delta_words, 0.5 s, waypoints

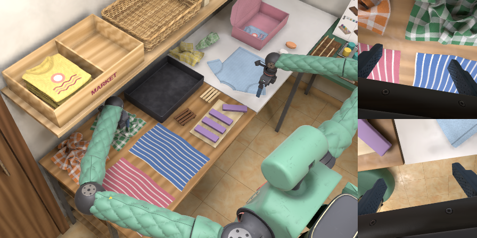R 523 1534 1391, -5 100 -3, 57 6 82, 110. L -248 1542 1085, 0 100 0, 68 0 73, 110. Base. Camera 2474, 3 80 61, 100 -4 0

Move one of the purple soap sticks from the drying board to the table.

R left 76 down 38 near 31 tipnear 1 ccw 17 tipleft 1 L right 0 B500500500
